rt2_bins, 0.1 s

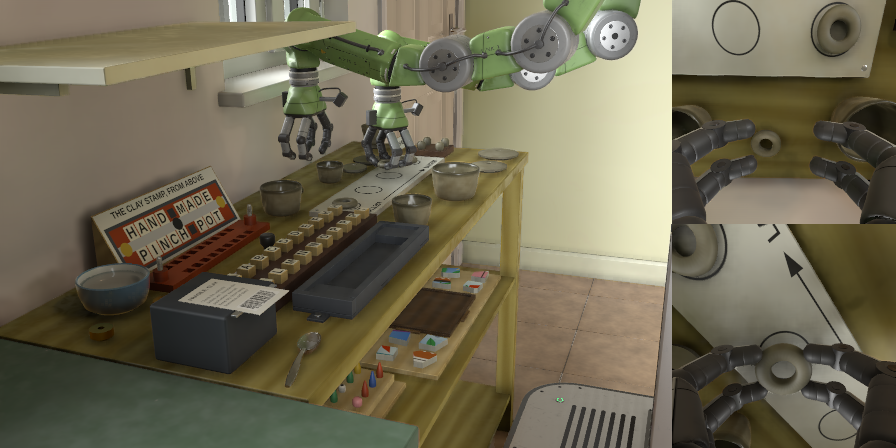R 529 3 30, 0 -1 -100, -82 57 0, 33, tips 19 -25 130, 18 24 130, -18 23 130, -18 -23 130. L 636 188 88, 0 0 -100, 1 100 0, 48, tips 18 32 131, 18 -32 130, -18 -32 131, -18 32 131. Base. Camera -65 1593 453, 40 -86 -31, -91 -41 -3

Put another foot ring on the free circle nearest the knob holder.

0 128 128 128 128 128 128 218 128 127 128 128 128 128 128 129 128 128 128 128 128 128 128 128 128 128 158 128 128 128 128 128 128 128 128 128 128 128 128 128 128 128
